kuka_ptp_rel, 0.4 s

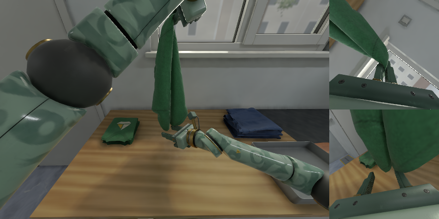R joints 65 39 -69 115 -162 44 28, 560 -21 146, 65 67 -37, 72 -70 -1, 55. L joints 123 -17 -50 46 57 -121 25, 633 -30 564, 91 22 -35, 23 44 87, 7. Torso joints 288. Base. Head 0 32. Camera 176 0 505, 85 0 -53, 0 -100 0

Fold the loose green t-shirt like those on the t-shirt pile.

R: PTP_REL {A1 2.87, A2 -4.47, A3 -0.37, A4 -4.97, A5 1.96, A6 0.64, A7 -1.59}
L: GRIP(7.0)
